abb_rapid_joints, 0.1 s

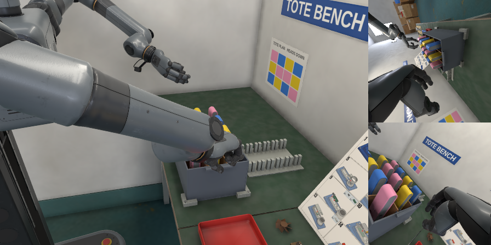R joints 18 115 -46 119 -118 -2 -140, 489 -329 964, 33 11 -94, 89 29 35, 18, tips 17 29 123, 25 64 124, 6 64 124, -13 41 66. L joints 100 89 -121 119 -104 -12 120, 551 143 1025, 91 -9 -41, 13 99 7, 44, tips 17 -16 124, 26 -77 125, 6 -77 125, -13 -40 67. Torso joints 674. Base. Camera 205 -813 1403, 29 81 -50, 94 -34 -1
T_ROB_R: MoveAbsJ [18.2,115.4,-45.6,119.4,-118.5,-1.7,-140.2], vmax, fine, tool0;
T_ROB_R: g_MoveTo 18.2;
T_ROB_R: Set_thumb [16.6,29.3,123.2];
T_ROB_R: Set_index [25.1,64.2,124.3];
T_ROB_R: Set_middle [5.6,63.8,124.3];
T_ROB_R: Set_ring [-13.1,40.5,66.5];
T_ROB_L: MoveAbsJ [99.9,88.9,-120.7,118.9,-104.3,-11.6,120.0], vmax, fine, tool0;
T_ROB_L: g_MoveTo 44.2;
T_ROB_L: Set_thumb [16.9,-16.3,123.8];
T_ROB_L: Set_index [26.3,-76.8,124.8];
T_ROB_L: Set_middle [5.6,-77.2,124.9];
T_ROB_L: Set_ring [-13.1,-40.4,66.8];
Set_torso [674.2];
Set_base [0.0,0.0,0.0];

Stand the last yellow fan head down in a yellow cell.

Stop;
